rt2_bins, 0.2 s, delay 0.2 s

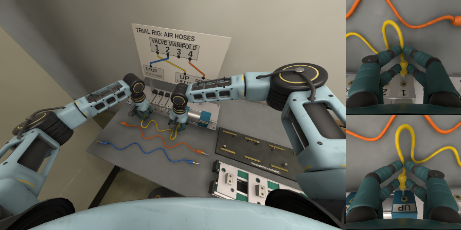R 439 -39 50, -4 2 -100, 42 91 0, 1, tips 19 -8 132, 19 9 132, -19 10 129, -19 -14 130. L 513 146 50, -2 1 -100, 36 93 0, 0, tips 19 6 131, 19 -10 132, -19 -10 129, -19 13 131. Base. Head -2 54. Camera 128 -2 586, 58 -2 -81, -3 -100 0

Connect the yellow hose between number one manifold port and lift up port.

0 135 126 129 128 128 128 255 128 128 128 128 128 128 128 128 128 128 128 128 135 126 128 128 128 128 255 128 128 128 128 128 128 128 128 128 128 128 128 128 128 128 128 128
